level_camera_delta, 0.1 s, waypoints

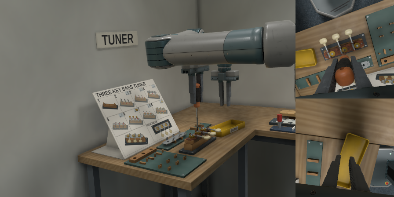R 367 347 1573, 1 100 -1, 81 -1 -59, 22. L 189 271 1329, -1 100 1, -73 0 -69, 33. Base. Camera 475, -1 19 98, 100 6 0

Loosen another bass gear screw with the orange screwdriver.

R501500500 L500505500500505500490 B500499500
